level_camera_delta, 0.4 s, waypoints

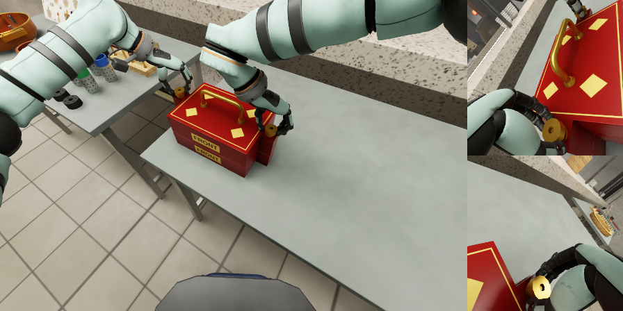R 85 336 302, 0 100 0, 98 0 -21, 27, tips 13 20 104, 20 60 106, 6 61 106. L -160 334 450, -1 100 0, -95 -1 -31, 27, tips 14 -21 105, 21 -62 106, 4 -59 105. Base. Camera 473, -1 83 56, 100 1 0

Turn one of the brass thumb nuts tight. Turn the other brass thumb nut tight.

R500500500501393500504t500497500i500501500m500501500 L500501498500393500506t499503500i499499500m501497500
